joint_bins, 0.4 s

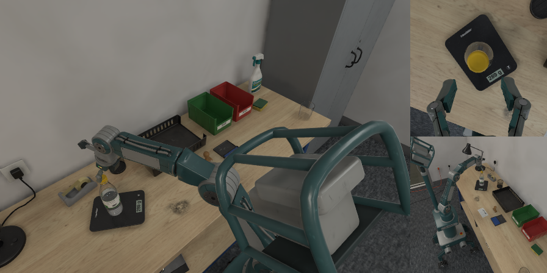R joints -26 27 62 0 71 0, 584 274 269, 30 15 -94, 44 -90 0, 52. Base. Camera -91 416 996, 54 -50 -68, -68 -73 0

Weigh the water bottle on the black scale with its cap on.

128 90 171 128 123 128 189 128 128 128
